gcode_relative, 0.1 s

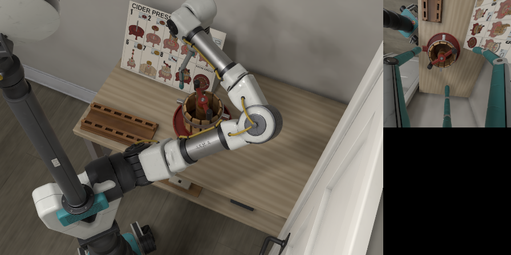R 270 -513 363, 0 0 -100, 33 -94 0, 149, tips 0 -81 200, 70 41 200, -70 41 200. Base. Camera -562 -95 1595, 45 -21 -87, -43 -90 -1

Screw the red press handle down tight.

M2
